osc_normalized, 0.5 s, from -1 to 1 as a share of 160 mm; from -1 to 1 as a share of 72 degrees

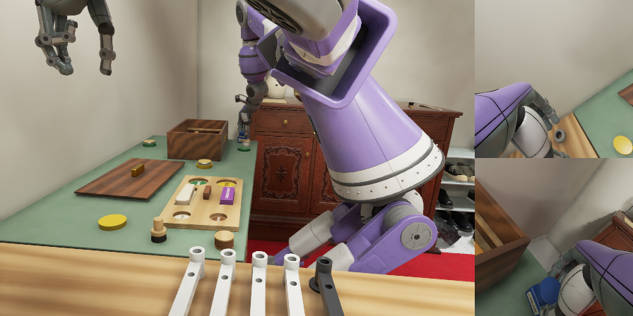R 239 -619 807, 0 -1 -100, 35 -94 1, 40, tips 14 19 124, 23 74 126, 5 73 125, -10 43 55. L 442 298 1071, 0 0 -100, -100 2 0, 45, tips 15 -9 125, 21 -71 127, 4 -67 126, -10 -40 66. Base. Camera 170 769 1072, 6 -96 -27, -100 -8 4

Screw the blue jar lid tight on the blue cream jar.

[0.001, -0.009, 0.015, 0.006, 0.005, 0.278, -0.07, 0.005, -0.026, 0.000, 0.001, 0.037, 0.000, 0.005, 0.036, 0.000, 0.000, -0.010, 0.046, 0.000, 0.000, 0.000, 0.000, 0.000, 0.000, 0.07, 0.000, 0.000, 0.000, 0.000, 0.000, 0.000, 0.000, 0.000, 0.000, 0.000, 0.000, 0.000, 0.000, 0.000, 0.000]
